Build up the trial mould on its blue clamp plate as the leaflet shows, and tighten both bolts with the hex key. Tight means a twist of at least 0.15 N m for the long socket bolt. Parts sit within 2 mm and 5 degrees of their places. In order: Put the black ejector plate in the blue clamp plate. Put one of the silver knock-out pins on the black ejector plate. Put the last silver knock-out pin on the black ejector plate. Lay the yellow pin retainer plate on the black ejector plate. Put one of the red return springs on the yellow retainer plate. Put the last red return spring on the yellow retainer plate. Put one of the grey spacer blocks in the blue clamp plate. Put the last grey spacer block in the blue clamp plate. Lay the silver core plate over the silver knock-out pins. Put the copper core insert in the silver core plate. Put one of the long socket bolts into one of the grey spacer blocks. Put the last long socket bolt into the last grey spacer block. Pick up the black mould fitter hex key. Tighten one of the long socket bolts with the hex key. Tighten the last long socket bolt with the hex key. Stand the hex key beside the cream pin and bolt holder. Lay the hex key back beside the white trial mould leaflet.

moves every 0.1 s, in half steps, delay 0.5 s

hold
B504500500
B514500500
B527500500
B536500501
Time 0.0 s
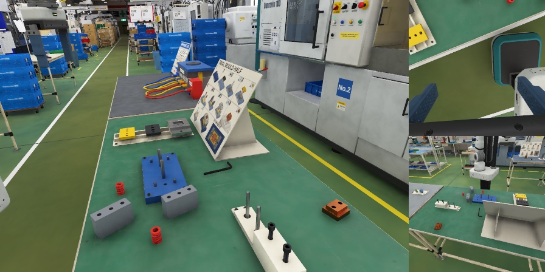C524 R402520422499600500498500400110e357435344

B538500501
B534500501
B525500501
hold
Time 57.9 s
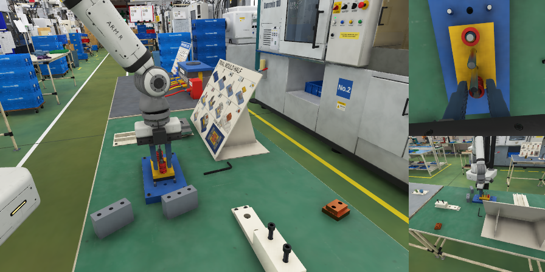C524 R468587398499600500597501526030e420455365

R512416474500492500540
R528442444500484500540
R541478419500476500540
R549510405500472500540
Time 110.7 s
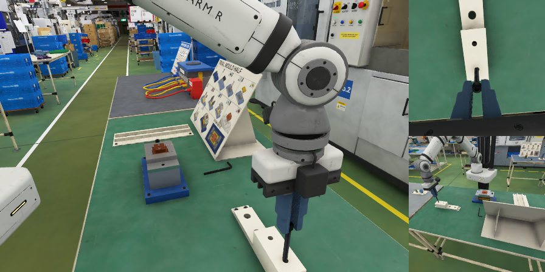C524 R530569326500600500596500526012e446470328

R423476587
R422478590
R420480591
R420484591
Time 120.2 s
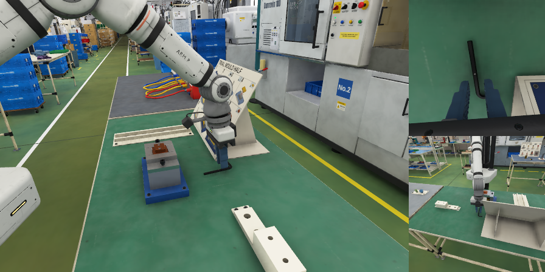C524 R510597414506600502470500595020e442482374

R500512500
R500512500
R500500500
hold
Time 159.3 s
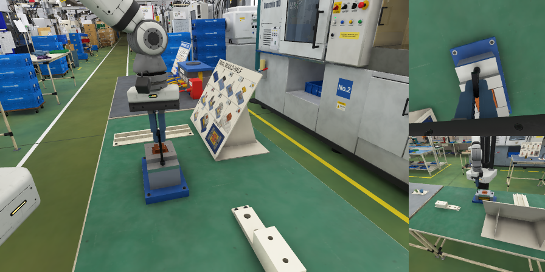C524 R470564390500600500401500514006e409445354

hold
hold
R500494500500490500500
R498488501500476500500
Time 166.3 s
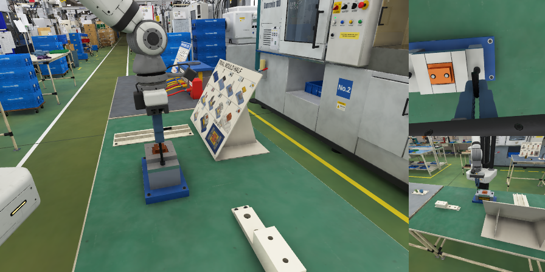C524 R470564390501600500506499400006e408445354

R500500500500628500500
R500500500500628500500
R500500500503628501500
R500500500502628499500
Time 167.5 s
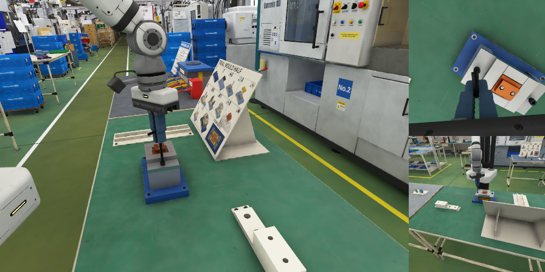C524 R470564390500600500424500565006e409445354

R498488501500438500500
R498494501500400500500
R500500500500380500500
R500500500500376500500
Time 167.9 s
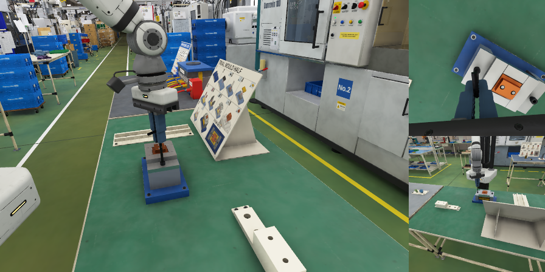C524 R470564390500600500423500564006e409445354

R500500500500374500500
R500500500498374501500
R500500500497374499500
R500498500499374498500
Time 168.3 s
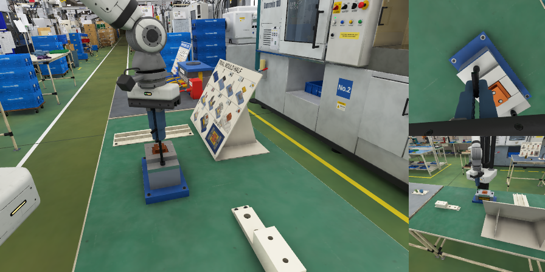C524 R470563391500600500400500510006e408445353

R498498501500374500500
R499500498498374501500
R500500500498374501500
R500500500500374500500
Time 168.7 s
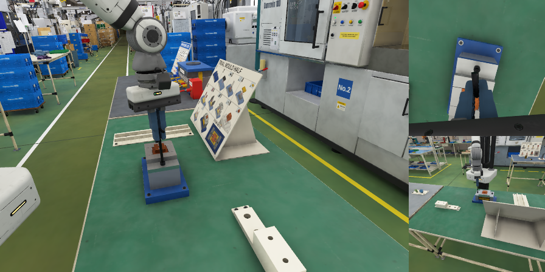C524 R470563391500600500428500430006e408445354

R500498500500376500500
R499500498499376498500
R500500500497374499500
R500500500498374501500
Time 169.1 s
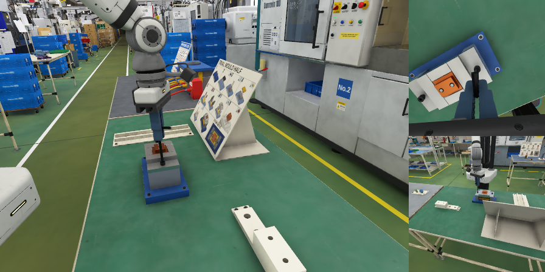C524 R470563391500600500507500400006e408445354

R500498500498374501500
R502498499500374500500
R500498500500374500500
R500500500500374500500
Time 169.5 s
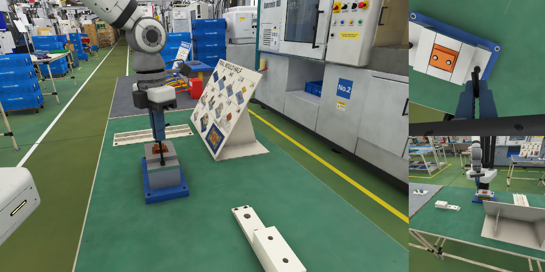C524 R470563391500600500581500441006e408445353

R500500500500374500500
R500500500499374498500
R500500500499374498500
R500500500500382500500
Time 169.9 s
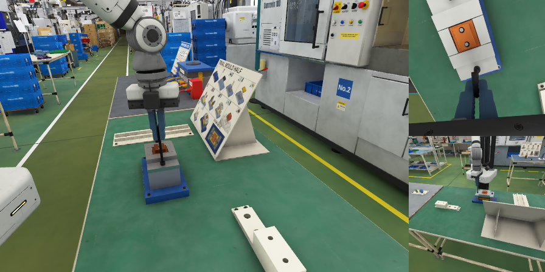C524 R470562390500600500597500524006e408445353

R500500500500422500500
R500502500500468500500
R500506500500494500500
R500508500
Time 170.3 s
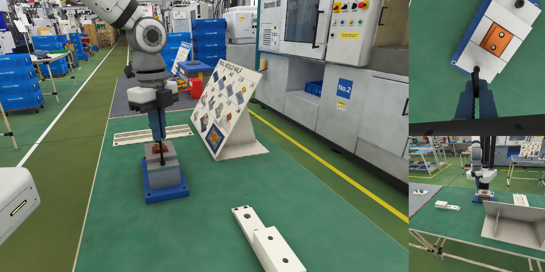C524 R470563391500600500544500590006e408445354

R500508500
hold
hold
R502506499
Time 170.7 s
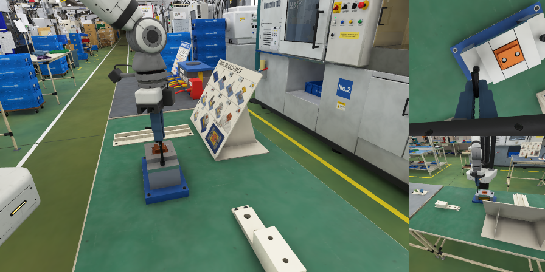C524 R470563391500600500511500599006e408445354

R504504500
R501504502
R499504503
R496504500
R494504499
R498504497
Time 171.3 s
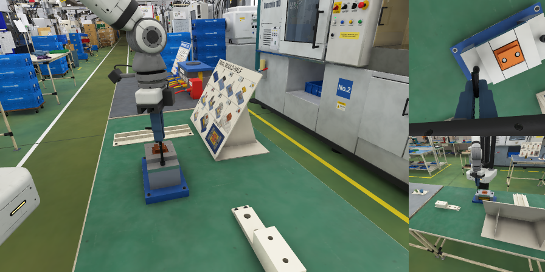C524 R470563391500600500510500599006e409445354

R501504494
R503504498
R504504500
R501502502
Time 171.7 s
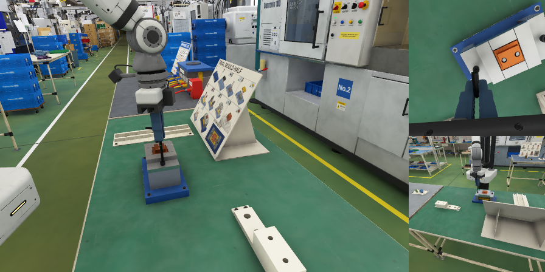C524 R470563391501600500510500599006e408445354

R498504501
hold
hold
hold
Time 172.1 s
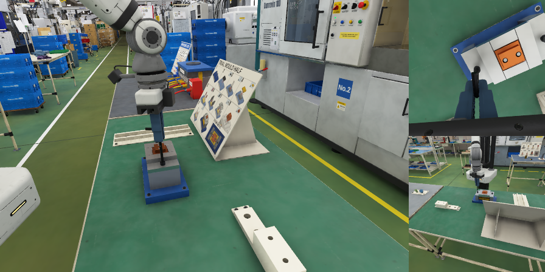C524 R470564390500600500511500599006e409445354

R500500500500546500500
R500500500501594502500
R498500501503620501500
R498500501502622499500
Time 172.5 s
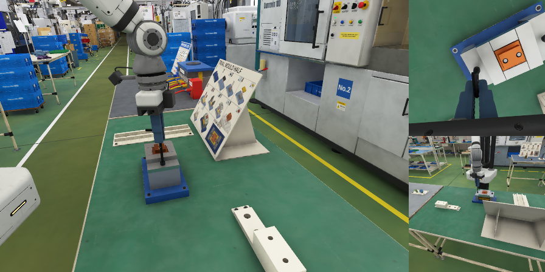C524 R470564390500600500511500599006e409445354

R498500501500622500500
R498500501501622502500
R500500500503622501500
R498500501503622501500
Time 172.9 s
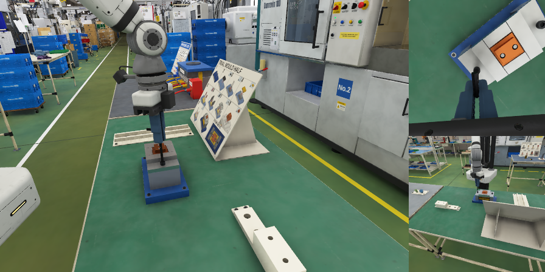C524 R470564390500600500549500587006e409445354

R498500501503622501500
R498500501503622501500
R498500501503622501500
R501500502501622502500
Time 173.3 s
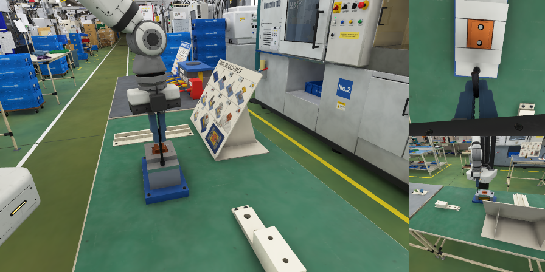C524 R470564390500600500598500521006e409445354

R501500502501622502500
R501500502500622500500
R498500501502622499500
R500500500502622499500
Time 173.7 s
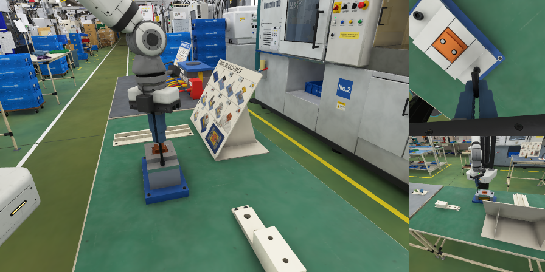C524 R470564390501600500581500441006e408445354

R500500500503622501500
R500500500503616501500
R500500500502590499500
R498500501500562500500
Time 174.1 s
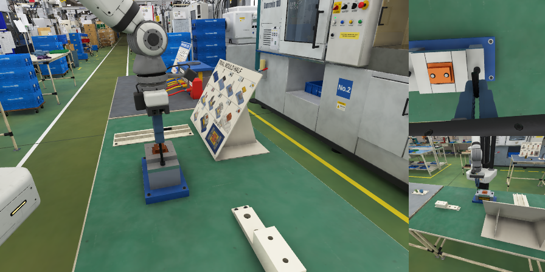C524 R470564391500600499509499400006e409445354

R500500500500544500500
R500500500500540500500
R500500500502538499500
R500500500500538500500
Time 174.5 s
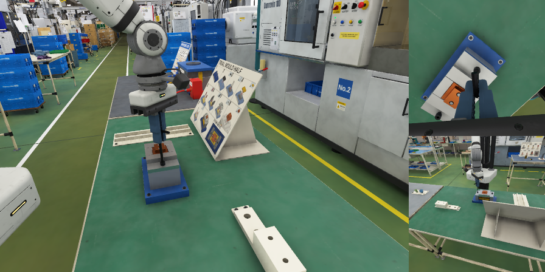C524 R470564390500600500434500425006e409445354

R500500500500540500500
R500500500500540500500
R500500500500538500500
R500500500500538500500
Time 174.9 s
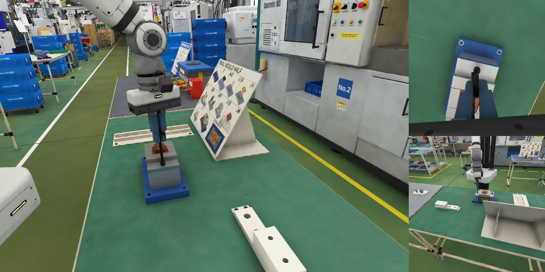C524 R470564390500600500414500450006e409445354

R500500500500540500500
R500500500500540500500
R501500502500540500500
R501500502502538499500
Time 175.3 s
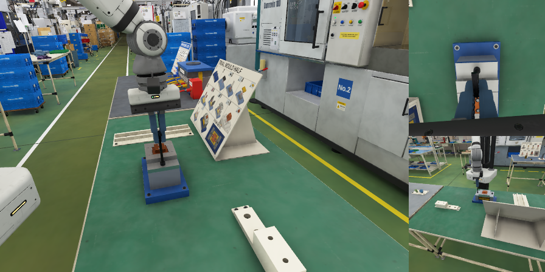C524 R470564390500600500403500475006e409445354

R501500502502532499500
R500500500500488500500
hold
hold
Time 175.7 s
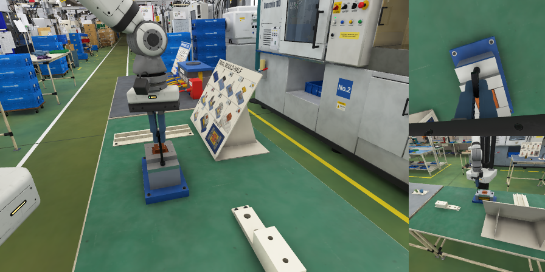C524 R470564390500600499400500501006e409445354

hold
hold
R498478504500488500500
R495460508500472500500
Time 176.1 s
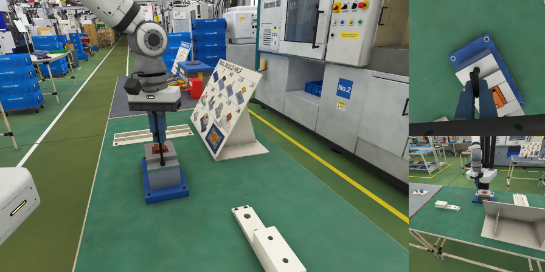C524 R470564391499600500400499507006e409445354

R494458516500438500500
R492472521500408500500
R493484526498390501500
R493488526498386501500
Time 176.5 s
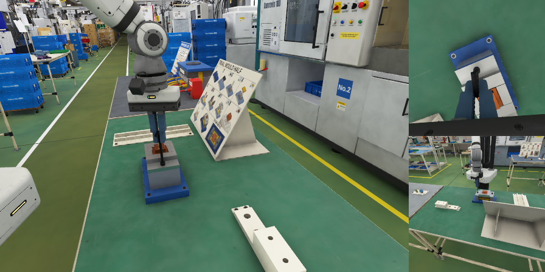C524 R470563391499600499400499504006e409445354

R493490526500386500500
R493492526500386500500
R492492524500386500500
R492492524500386500500
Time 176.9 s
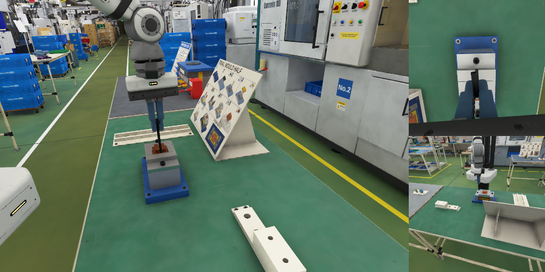C524 R469557395500600499413499450006e405444354

R492494524500386500500
R492496524500388500500
R492498524500386500500
R492498524500386500500
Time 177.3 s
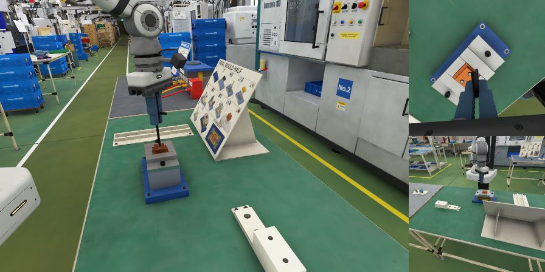C524 R467555400500600499475499403006e404444355

R492498524500386500500
R492498524500386500500
R492498524499386498500
R492500524499386498500
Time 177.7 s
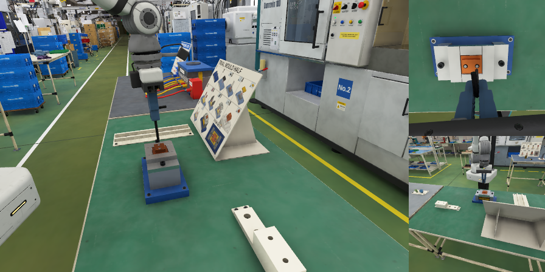C524 R466554405500600500551500414006e404444357

R492500524500386500500
R493502526500386500500
R493504526500386500500
R492506524499388498500
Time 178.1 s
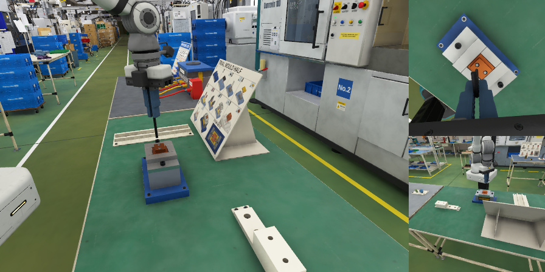C524 R464554409500600501597500476006e404445359

R493508523499392498500
R492512521500402500500
R495518518500426500500
R496524512500454500500
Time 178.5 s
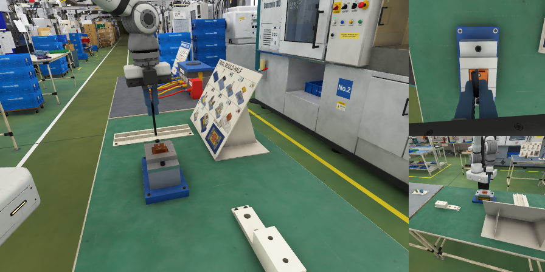C524 R463555415500600501585500552006e404446362

R497518507500478500500
hold
hold
hold
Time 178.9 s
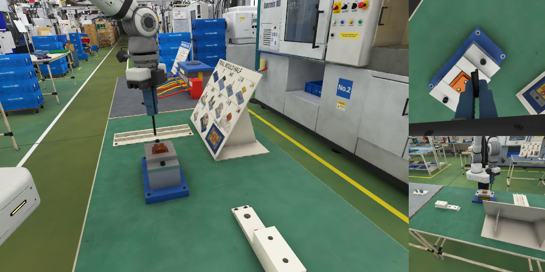C524 R461557419500600500535500594006e405447365

R501500502
R503502505
R503504508
R502506511
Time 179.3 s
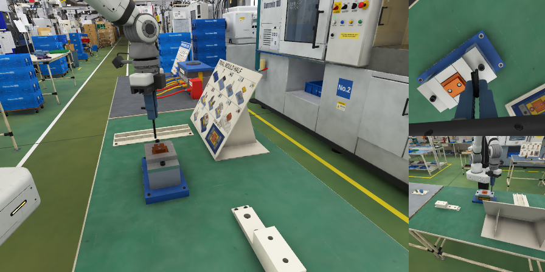C524 R461559420500600500526500597006e406448366

R504508510
R503510505
R501510502
R499510498
R499510498
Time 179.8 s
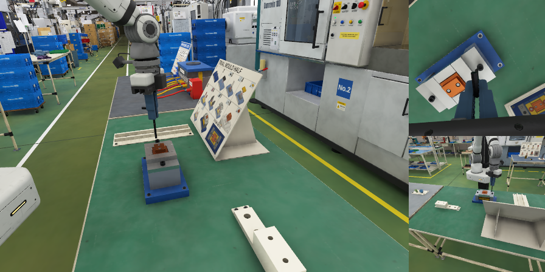C524 R461560421499600500526500597006e406449367

R500500500
hold
hold
hold
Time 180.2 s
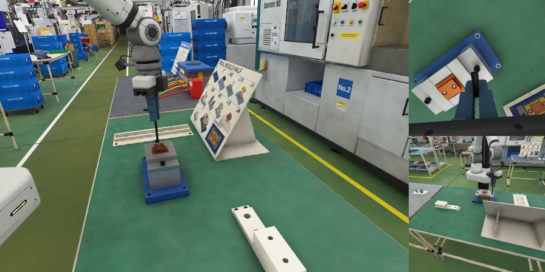C524 R462562422499600500526500597006e407449368

hold
hold
R502500499
R503502501
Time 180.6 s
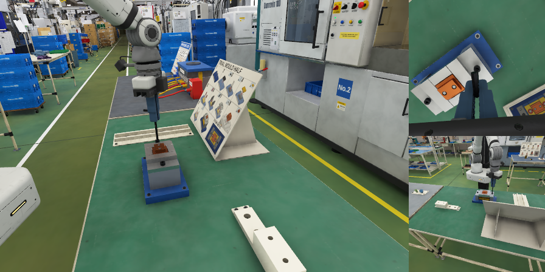C524 R462562422500600500526500597006e407449368

R501502502
R498502504
R494502502
R494502499
R497502495
R501502494
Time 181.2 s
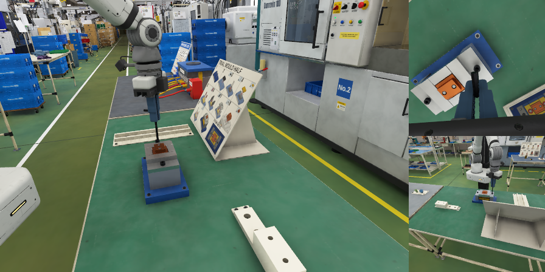C524 R462562422499600500526500597006e408450368

R505502497
R504502500
hold
R500504500
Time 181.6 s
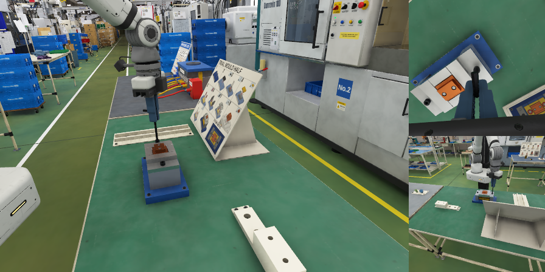C524 R461562422500600501526499597006e407449368

hold
R500504500
hold
hold
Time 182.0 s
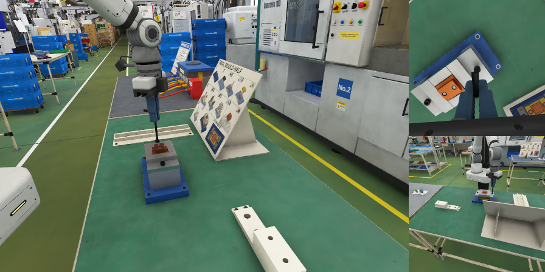C524 R462562422499600501526499597006e408450368

hold
R500500500500548500500
R499500498500598500500
R499500498500626500500
R499500498500628500500
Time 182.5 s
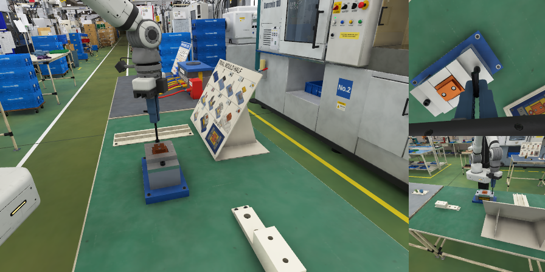C524 R462563422499600501526500597006e408450368

R500500500500630500500
R500500500500630500500
R502500499500630500500
R501500497500630500500
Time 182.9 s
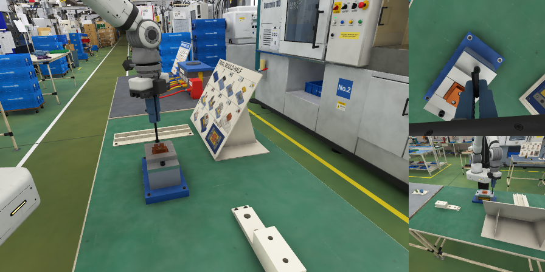C524 R461563422500600501571500570006e408450368

R501500497500630500500
R500500500500628500500
R500500500500628500500
R500500500500630500500
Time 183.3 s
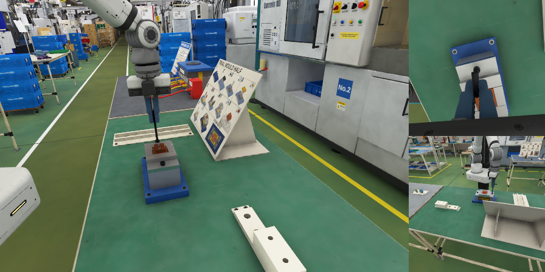C524 R461563422500600500599500488006e407450368

R500500500502630499500
R502500499502630499500
R502500499500630500500
R502500499500630500500
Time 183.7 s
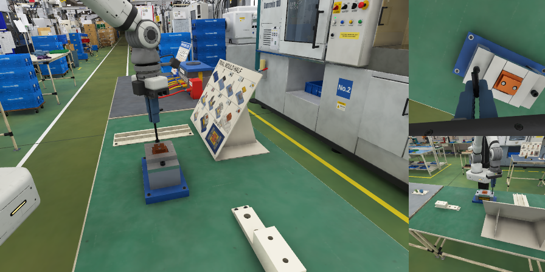C524 R461563422500600500543500410006e407450368

R502500499499628498500
R502500499499628498500
R502500499500630500500
R502500499500630500500
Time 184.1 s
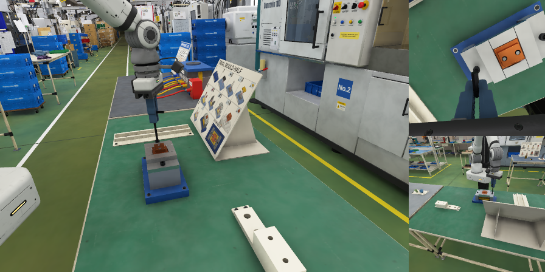C524 R461563422500600500466500406006e407450368

R502500499500630500500
R502500499500620500500
R502500499499580498500
R500500500499534498500
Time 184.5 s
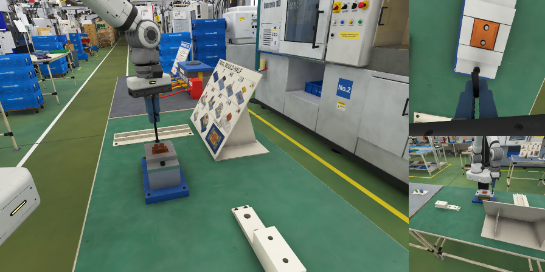C524 R461563422500600500405500467006e408450368

hold
hold
hold
hold
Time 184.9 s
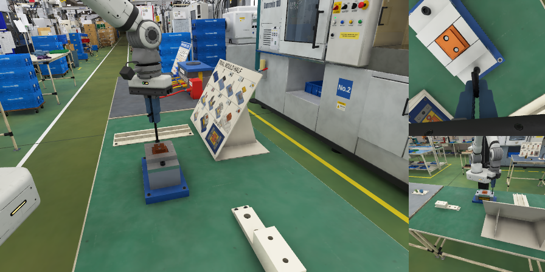C524 R461563422499600500410499543006e408450368

R502500499
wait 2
R502494499500492500500
R500490500499476498500
R499490498499438498500
R499494498499400498500
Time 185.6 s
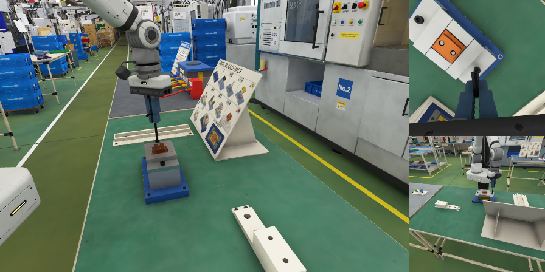C524 R461563422500600500411500545006e408450369

R500498500500380500500
R500500500498376501500
R497500499498376501500
R497500499500374500500
